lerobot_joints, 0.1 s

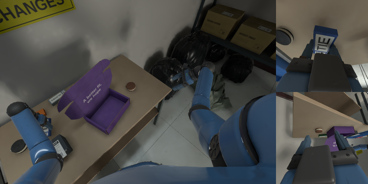R joints 39 34 64 44 -108 84, 570 -416 166, 26 64 -72, -93 37 0, 83. L joints 28 24 79 -2 -105 -31, 510 453 92, -5 2 -100, -4 -100 -2, 54. Torso joints 732. Base. Camera 100 -20 848, 56 -16 -81, -27 -96 0
{"right_j1.pos": 38.5, "right_j2.pos": 34.1, "right_j3.pos": 64.3, "right_j4.pos": 44.2, "right_j5.pos": -107.8, "right_j6.pos": 83.7, "right_grip.pos": 88, "left_j1.pos": 27.8, "left_j2.pos": 24.2, "left_j3.pos": 78.7, "left_j4.pos": -2.5, "left_j5.pos": -105.1, "left_j6.pos": -30.7, "left_grip.pos": 57, "t1.pos": 732.4, "forward.pos": 0.0, "left.pos": 0.0, "turn_left.pos": 0.0}

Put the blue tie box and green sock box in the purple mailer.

{"right_j1.pos": 38.5, "right_j2.pos": 34.1, "right_j3.pos": 64.4, "right_j4.pos": 44.2, "right_j5.pos": -107.8, "right_j6.pos": 83.7, "right_grip.pos": 88, "left_j1.pos": 28.1, "left_j2.pos": 23.8, "left_j3.pos": 79.9, "left_j4.pos": 0.0, "left_j5.pos": -105.8, "left_j6.pos": -14.4, "left_grip.pos": 53, "t1.pos": 732.5, "forward.pos": -0.2, "left.pos": 0.0, "turn_left.pos": 0.0}
